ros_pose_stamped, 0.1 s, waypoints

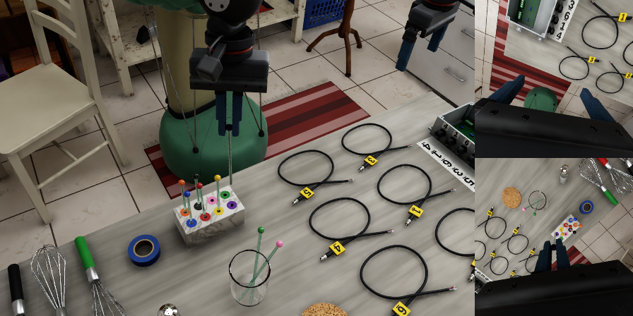R 832 -540 290, 15 -15 -98, -68 -73 1, 10. L 851 -18 215, 0 0 -100, 0 -100 0, 110. Camera 1211 -829 739, -52 42 -74, 63 78 0
right_pose: {position: {x: 0.8324, y: -0.5397, z: 0.2901}, orientation: {x: 0.925, y: -0.365, z: 0.099, w: 0.042}}
right_gripper: {position: 0.0102}
left_pose: {position: {x: 0.8510, y: -0.0181, z: 0.2151}, orientation: {x: -1.000, y: 0.000, z: 0.001, w: 0.001}}
left_gripper: {position: 0.1100}

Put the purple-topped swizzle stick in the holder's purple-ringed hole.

right_pose: {position: {x: 0.8211, y: -0.5293, z: 0.2703}, orientation: {x: 0.924, y: -0.366, z: 0.100, w: 0.039}}
right_gripper: {position: 0.0002}
left_pose: {position: {x: 0.8507, y: -0.0175, z: 0.2154}, orientation: {x: -1.000, y: -0.001, z: 0.001, w: 0.001}}
